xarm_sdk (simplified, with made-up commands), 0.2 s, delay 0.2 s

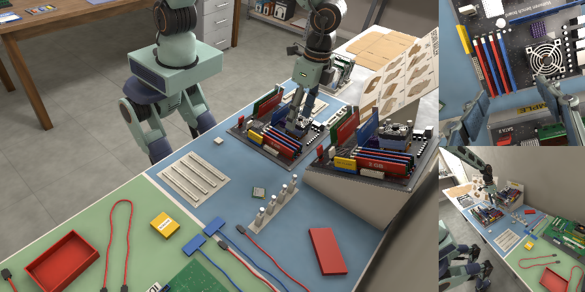R 501 45 129, 1 0 -100, 0 100 0, 73. Base. Camera 771 -612 630, -47 55 -69, 73 68 5
arm.set_servo_cartesian([501.1, 44.8, 129.1, -179.9, 0.6, -180.0])
arm.set_gripper_position(452)
base.move(0.0, 0.0, 0.0)

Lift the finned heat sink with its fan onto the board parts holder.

arm.set_servo_cartesian([481.1, 105.4, 114.9, -180.2, 0.5, -179.9])
base.move(0.0, 0.2, 0.0)
